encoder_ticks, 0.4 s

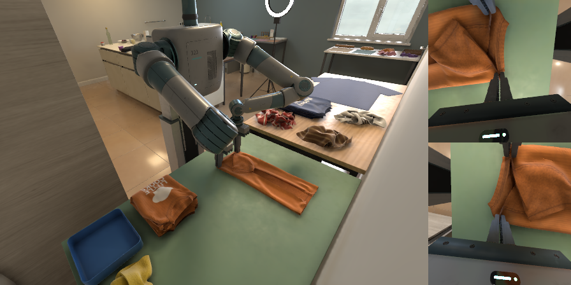R joints 77 12 -134 132 50 -65 41, 260 -69 17, -9 0 -100, 100 4 -9, 4. L joints 63 21 -125 138 37 -85 41, 253 95 16, 5 -1 -100, -100 -4 -5, 4. Torso joints 784. Base. Camera 806 -623 699, -59 57 -57, 71 70 -4
2921,2180,528,3555,2619,1311,2514,4,2765,2289,630,3621,2475,1078,2512,4,784,0,0,2048

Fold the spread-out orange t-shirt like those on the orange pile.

2920,2187,547,3566,2625,1283,2510,7,2797,2303,654,3602,2568,1135,2465,4,784,0,0,2048
